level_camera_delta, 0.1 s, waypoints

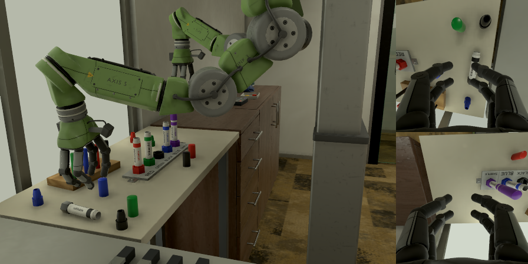R -60 192 1417, 0 100 0, -33 0 -94, 35, tips 18 -26 147, 18 26 146, -18 26 146, -18 -26 146. L -255 306 784, 9 98 18, -38 20 -91, 34, tips 18 25 147, 18 -25 147, -18 -25 147, -18 25 146. Base. Camera 398, -1 25 97, 100 2 0

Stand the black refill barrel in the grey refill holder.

R500501501500500500501t500500501i500501501m500501501r500499501 L496517487494505504499i500500500m500500500r500500500 B500500500
